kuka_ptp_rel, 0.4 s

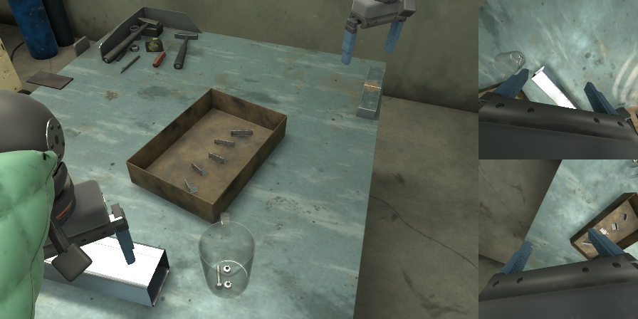R joints 110 29 -90 96 -72 97 -112, 758 -17 411, 0 0 -100, 0 100 0, 110. L joints 42 106 -23 115 109 -102 19, 488 649 408, 0 0 -100, 0 100 0, 110. Torso joints 636. Camera 195 580 828, 64 -32 -70, -44 -90 1

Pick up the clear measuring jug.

R: PTP_REL {A1 -0.45, A2 -1.80, A3 0.21, A4 -1.25, A5 0.70, A6 -0.12, A7 1.68}
R: GRIP(70.0)
L: PTP_REL {A1 -0.02, A2 0.03, A3 -0.05, A4 -0.07, A5 0.09, A6 0.00, A7 -0.06}
